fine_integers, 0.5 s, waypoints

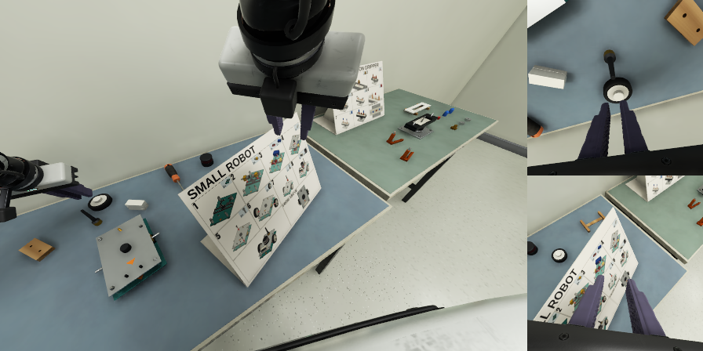R 416 -122 1203, 50 -29 -82, -50 -86 -1, 36. L 588 459 949, 46 12 -88, -19 98 4, 17. Base. Camera 149 -16 1372, 68 -14 -72, -20 -98 0
41576,-12235,120289,27600,-7502,8694,3617,58778,45853,94939,-2400,26386,1156,1678,0,0,0

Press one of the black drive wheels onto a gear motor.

41587,-12242,120279,27597,-7505,8689,3617,61991,47408,91921,-3313,25172,1080,1678,-1,2,3
